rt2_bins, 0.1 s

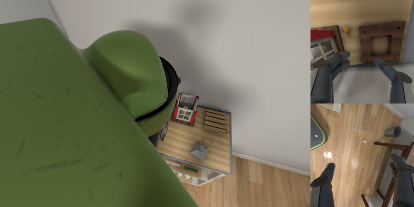R 340 -316 111, 40 -15 -90, 85 -31 43, 126, tips 0 -75 146, 12 74 147, -12 74 147. L 356 650 146, 3 -2 -100, -64 77 -4, 57, tips 0 38 146, 12 -36 147, -12 -37 147. Base. Head 68 55. Camera 60 69 998, 22 54 -82, 93 -38 0

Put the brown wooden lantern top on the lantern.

0 128 128 128 128 128 128 0 128 128 128 128 128 128 128 128 128 127 129 115 128 128 135 138 128 128 128 128 128 128 128 128 128 128 128 128 128 128
